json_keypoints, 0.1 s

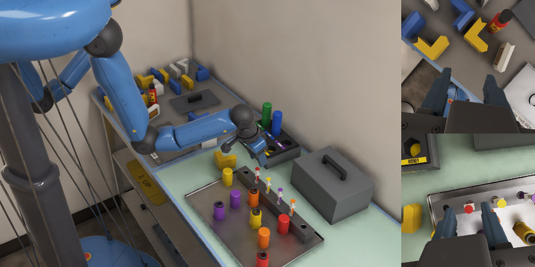R 303 -607 164, 30 -18 -94, -51 -86 0, 38. L 483 95 207, 34 0 -94, 0 -100 0, 50. Base. Camera -708 -937 1104, 69 38 -62, 46 -89 -3
{"right": {"points": [267.0, -586.1, 276.4, 317.8, -582.3, 164.0, 288.0, -632.0, 163.8]}, "left": {"points": [441.9, 94.5, 319.3, 482.9, 60.1, 206.4, 482.9, 129.6, 206.6]}, "base": [0.0, 0.0, 0.000]}

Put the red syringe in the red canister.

{"right": {"points": [270.7, -584.6, 245.3, 320.6, -580.9, 132.5, 291.4, -630.9, 132.7]}, "left": {"points": [442.0, 94.5, 319.3, 483.0, 60.0, 206.5, 483.0, 129.6, 206.6]}, "base": [-0.1, -0.1, 0.000]}
